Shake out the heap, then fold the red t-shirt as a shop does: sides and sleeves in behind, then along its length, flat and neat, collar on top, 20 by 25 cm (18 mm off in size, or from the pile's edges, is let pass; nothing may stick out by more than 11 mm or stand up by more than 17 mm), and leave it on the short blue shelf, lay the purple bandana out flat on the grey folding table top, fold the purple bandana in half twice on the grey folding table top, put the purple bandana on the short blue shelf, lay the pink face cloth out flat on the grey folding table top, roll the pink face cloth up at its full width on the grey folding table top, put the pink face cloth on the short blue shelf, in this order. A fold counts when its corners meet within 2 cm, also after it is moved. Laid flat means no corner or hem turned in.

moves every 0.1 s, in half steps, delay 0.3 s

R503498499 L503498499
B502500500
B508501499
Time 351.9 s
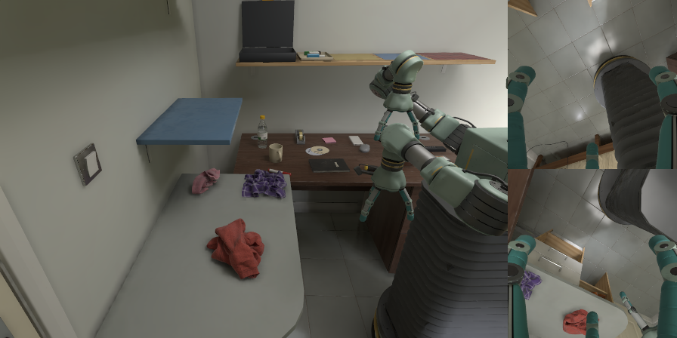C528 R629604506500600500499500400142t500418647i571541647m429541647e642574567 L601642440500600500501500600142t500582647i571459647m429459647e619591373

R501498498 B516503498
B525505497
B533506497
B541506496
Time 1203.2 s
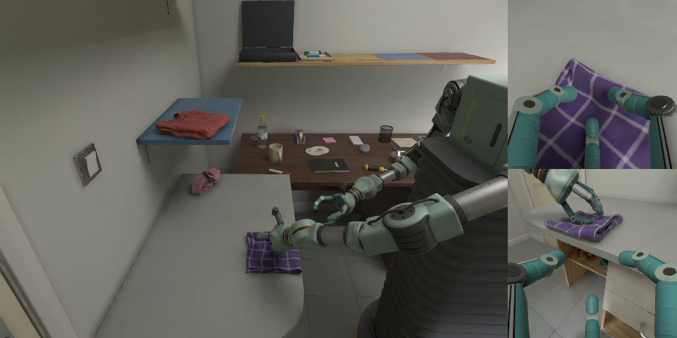C528 R568683483416524451467549581073t500455646i538522646m461522646e681646534 L514683454461564566558462572044t500530646i526485647m474485647e587610380

hold
L504502497
hold
L503500499m498499500
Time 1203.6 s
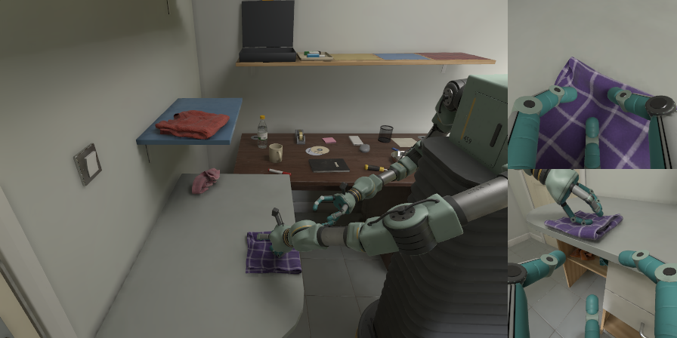C528 R568683483416524451467549581073t500455646i538522646m461522646e681646534 L514684454461564566558462572043t500530646i526485647m475485647e588611380

Lm497499501
L504496500m496498501
L507496499m495498501
L514498499m495497501
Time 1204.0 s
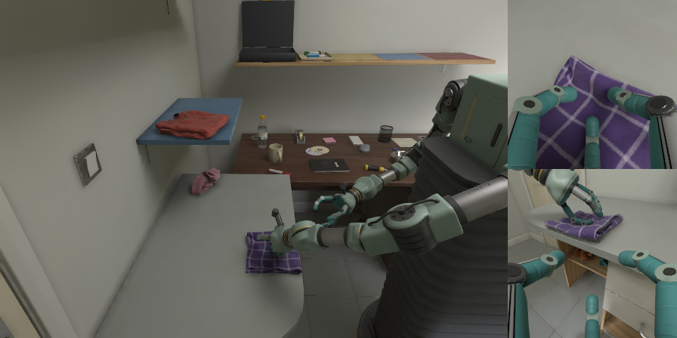C528 R569683483416524451466549581073t500455646i538522646m461522646e681646534 L514684453461565566558462572042t500530646i526485647m476486646e588611381

L520498497
L527498496m495498501
L531498497m494498501
L531500497m494499501
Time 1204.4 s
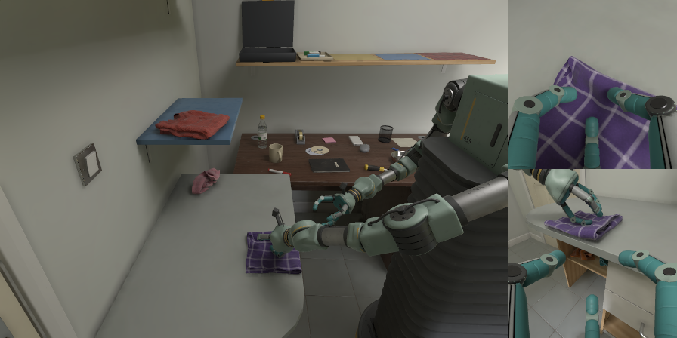C528 R568683483416524451467549581073t500455646i538522646m461522646e681646534 L514684454461565566558462572043t500530646i526485647m476485646e588611380

L531500497m493499501
L531498497
L534500496m492499501
L533500498
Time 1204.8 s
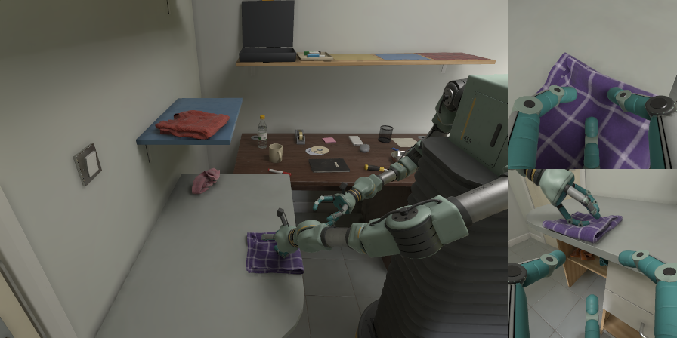C528 R568683483416524451467549581073t500455646i538522646m461522646e681646534 L518684453461564566558462572043t500530646i526485647m476485646e587609375

L529500497
L524500497m492498501
hold
L513500498
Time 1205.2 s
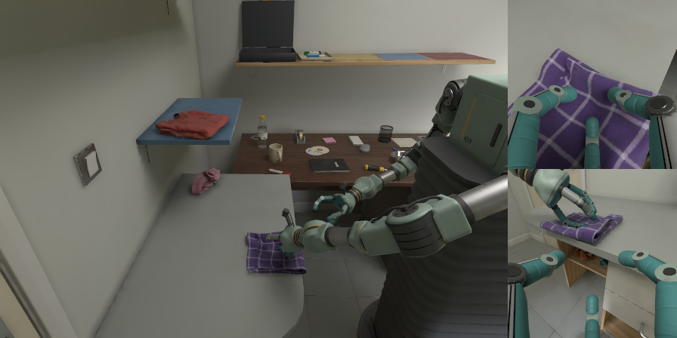C528 R568683483416524451467549581073t500455646i538522646m461522646e681646534 L523684453461564566558462572043t500530646i526485647m475485646e585605372

Lm492498502
hold
Lm492497502
hold
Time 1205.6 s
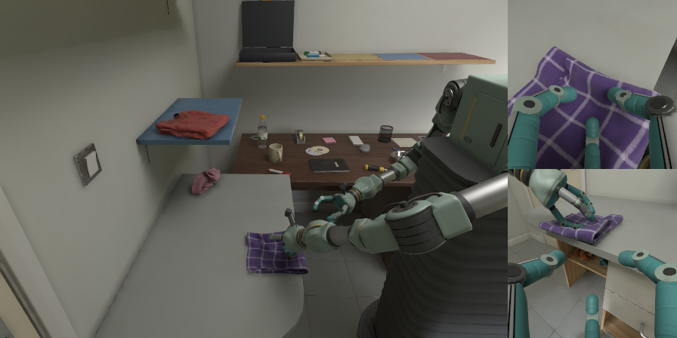C528 R568683483416524451467549581073t500455646i538522646m461522646e681646534 L524684453461564566558462572044t500530646i526485647m475485646e584603372

L508504498m493498501
L508506498
L508508498
hold
L507508499
hold
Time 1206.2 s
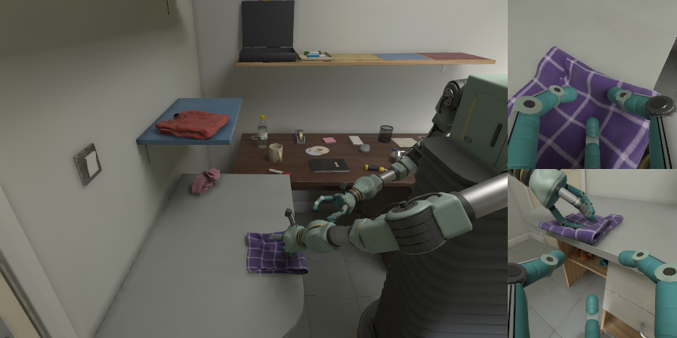C528 R568683483416524451467549581073t500455646i538522646m461522646e681646534 L524684453461564566558462572044t500530646i526485647m475485647e584603372

Lm490496501
hold
L509508500m489495502
Lm489494502
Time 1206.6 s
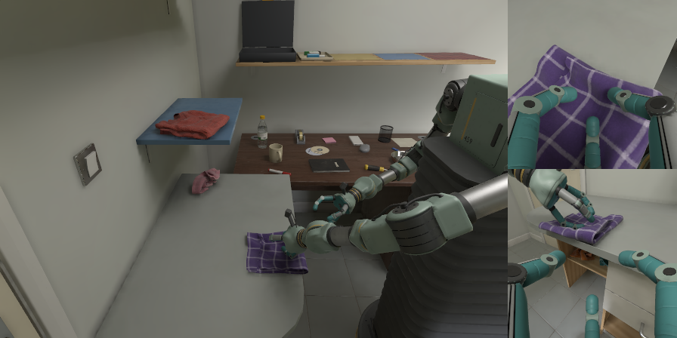C528 R569683483416524451466549581073t500455646i538522646m461522646e681646534 L524684453461565566558462572042t500530646i526485647m476487646e584603372

Lm488494502
Lm488493502
Lm487493502
L513508500
L519508499m486492503
L523508499m485492503
L528508499
L529508497m483494502
L527508496m482495502
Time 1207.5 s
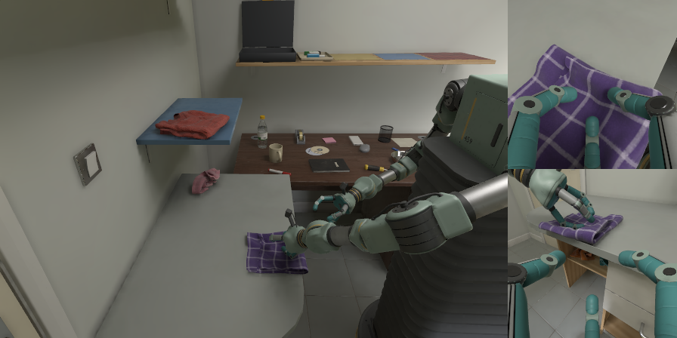C528 R569683483416524451467549581073t500455646i538522646m461522646e681646534 L525684453461565565558462572042t500530646i526485647m477486646e584603372

L522508498m481495502
Lm480496502
Lm480496502
Lm479496502
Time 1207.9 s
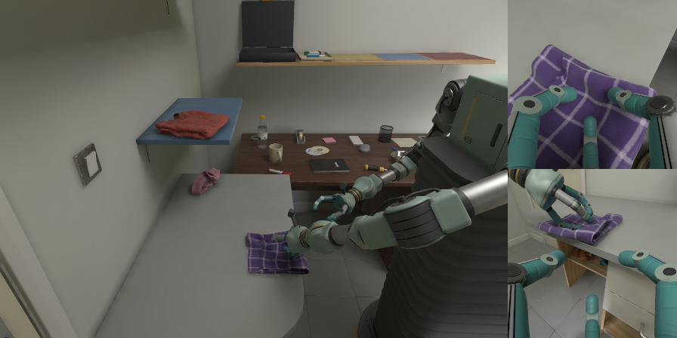C528 R568683483416524451467549581073t500455646i538522646m461522646e681646534 L526684453461564566559463572042t500530646i526485647m478484646e583599372

Lm479496502
Lm479496502
L516504500m479496502
L516498500m479496502
L513488500m479496502
L512478500
